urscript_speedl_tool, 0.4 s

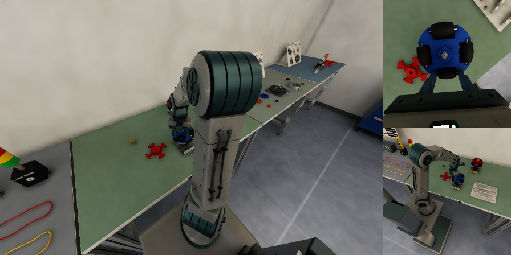R -55 511 475, -1 100 1, 99 1 -13, 54. Base. Camera 633, 0 69 73, 100 0 0

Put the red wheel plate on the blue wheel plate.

speedl(in_tool([-0.001, -0.005, -0.035, 0.00, 0.00, 0.00]), a=5)
rq_move(129)
set_base([0.000, 0.000, 0.000])
